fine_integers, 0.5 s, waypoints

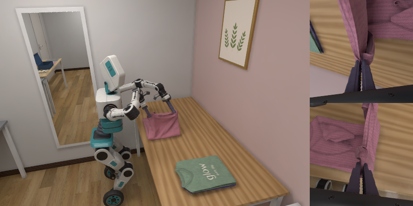R 372 -181 216, 39 4 -92, 8 -100 -1, 7. L 599 -160 215, 43 -36 -83, -6 90 -43, 4. Base. Camera 136 -1669 1050, 17 89 -43, 98 -20 -3
37186,-18053,21647,-30551,-1141,-6166,681,59922,-16039,21479,-2203,26500,-5755,442,0,0,0

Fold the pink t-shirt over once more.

36329,-19559,21626,-30636,-518,-6202,702,59293,-18456,21480,-1678,26612,-5993,118,1,-2,345
